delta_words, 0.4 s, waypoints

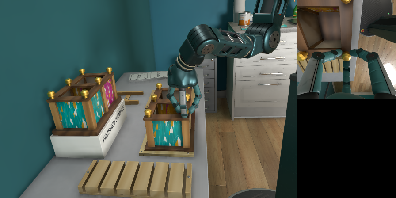R 78 370 714, 1 100 0, 75 -1 -66, 25, tips 0 -23 152, 17 10 151, -17 10 152. Base. Camera 525, -4 40 91, 99 11 0

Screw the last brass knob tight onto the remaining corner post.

R away 1 ccw 48 close 2t500503501i501501500m502499501 B500500500
